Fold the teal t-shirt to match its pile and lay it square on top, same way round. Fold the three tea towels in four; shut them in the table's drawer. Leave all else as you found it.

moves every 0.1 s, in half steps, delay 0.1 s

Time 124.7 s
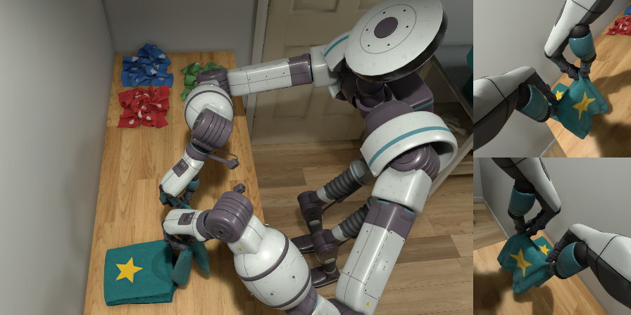C552 R469733391500600500418500442000t522546654i530566656m506566655e487730511 L474734363500600500597500475000t522454654i532435655m505440654e575752315

hold
hold
R500500503 L499498502
hold
hold
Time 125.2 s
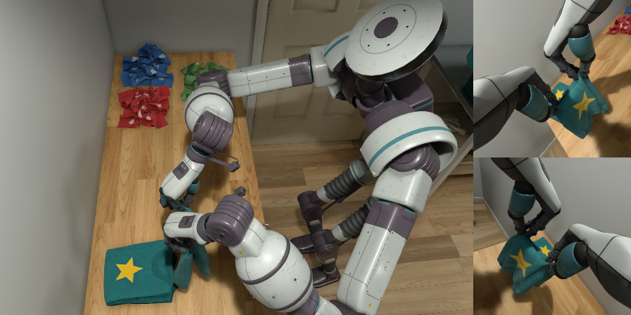C552 R469733390500600500418500442000t522546654i530566656m506566655e487730509 L474734362500600500597500475000t522454654i532435655m505440654e576752314

hold
hold
hold
hold
hold
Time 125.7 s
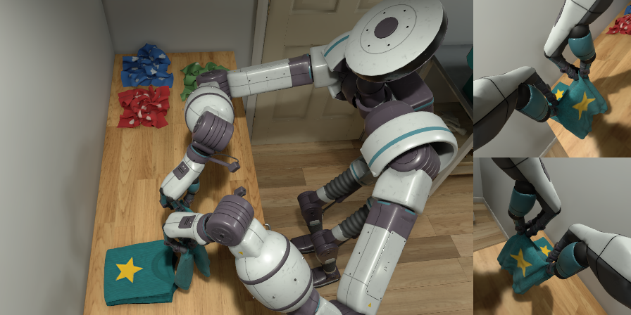C552 R469733390500600500418500442000t522546654i530566656m506566655e487730509 L474734362500600500597500475000t522454654i532435655m505440654e576752314

hold
hold
hold
hold
hold
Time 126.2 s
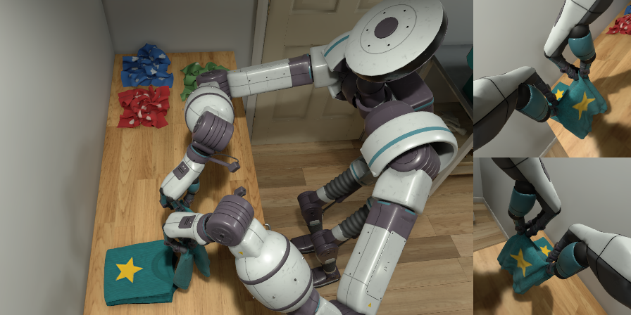C552 R469733390500600500418500442000t522546654i530566656m506566655e487730509 L474734362500600500597500475000t522454654i532435655m505440654e576752314

hold
hold
hold
hold
hold
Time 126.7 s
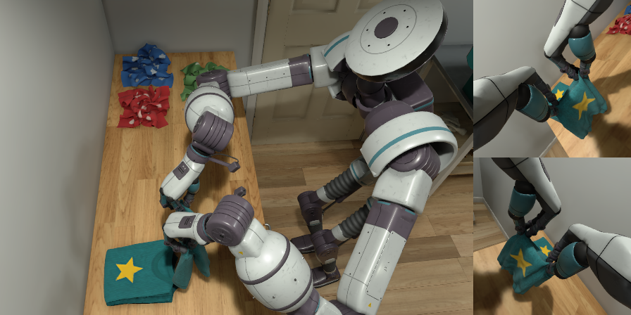C552 R469733390500600500418500442000t522546654i530566656m506566655e487730509 L474734362500600500597500475000t522454654i532435655m505440654e576752314

hold
hold
hold
hold
hold
hold
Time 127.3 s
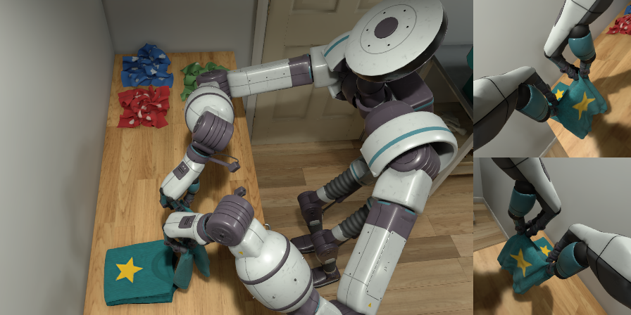C552 R469733390500600500418500442000t522546654i530566656m506566655e487730509 L474734362500600500597500475000t522454654i532435655m505440654e576752314

hold
hold
L500500497
R497508497 L497508495
R494516495 L493514492
R492520494 L492520491
